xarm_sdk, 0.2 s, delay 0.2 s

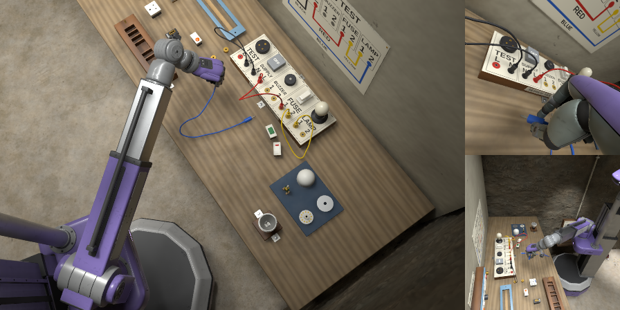R 592 457 119, -3 -9 -100, 96 -27 -1, 0, tips 16 39 122, 16 62 122, 7 32 73, -8 29 66, -17 31 58. Base. Camera 478 -188 1391, 6 29 -96, 93 -37 -6
arm.set_servo_cartesian([592.1, 457.3, 118.8, -179.6, 5.2, 74.2])
arm.set_gripper_position(0)
arm.move_thumb(16.2, 39.4, 122.4)
arm.move_index(15.8, 62.0, 122.2)
arm.move_middle(6.9, 32.4, 72.8)
arm.move_ring(-7.7, 29.4, 65.8)
arm.move_little(-17.0, 31.3, 58.3)
base.move(0.0, 0.0, 0.0)

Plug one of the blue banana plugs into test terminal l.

arm.set_servo_cartesian([595.5, 490.8, 118.7, -180.6, 19.8, 96.5])
arm.set_gripper_position(5)
arm.move_thumb(17.3, 48.4, 118.9)
arm.move_index(16.6, 55.8, 121.2)
arm.move_middle(6.9, 32.3, 73.0)
arm.move_ring(-7.9, 29.7, 64.5)
arm.move_little(-16.6, 31.3, 59.2)
base.move(0.1, 0.1, 0.0)
